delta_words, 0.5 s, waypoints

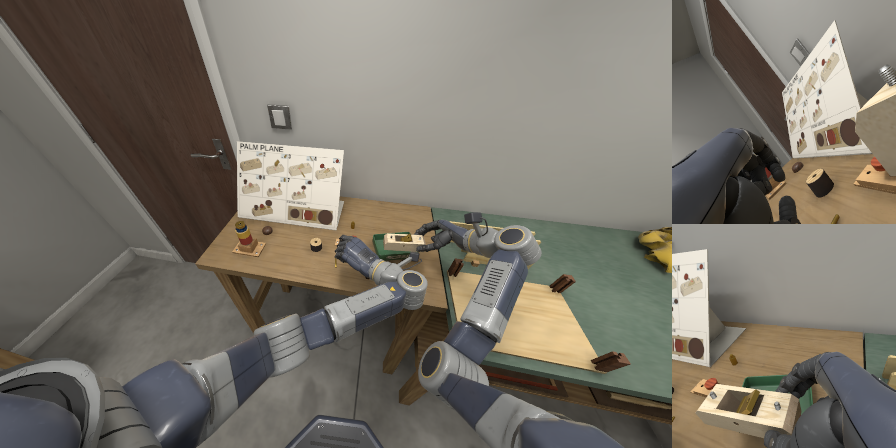R 251 501 451, -69 72 9, 14 1 99, 32, tips 15 26 124, 23 72 125, 6 73 125, -10 43 56, -22 41 51. L 24 539 443, -48 73 49, 52 68 -51, 7, tips 18 -31 106, 18 -63 108, 7 -43 74, -10 -40 66, -21 -39 60. Base. Head 6 43. Camera 626, 0 68 73, 100 0 0

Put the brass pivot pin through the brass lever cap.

R up 1 tipaway 0 close 15t504536485i499481494m500484495r500500500l501500501 L left 13 down 31 away 10 tipnear 11 ccw 27 tipright 25 close 1t500500501i500500500m500500500r499500500l500500500 B500500500 E500500
